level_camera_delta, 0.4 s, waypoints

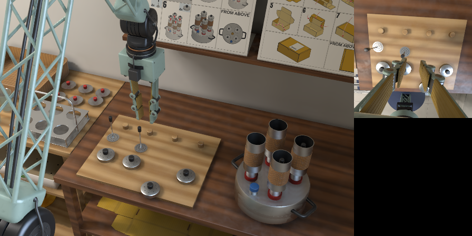R -106 951 1154, 1 100 -1, 91 -2 -42, 37. Camera 1145, 0 64 76, 100 0 0

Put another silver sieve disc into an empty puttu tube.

R471533520502500502500
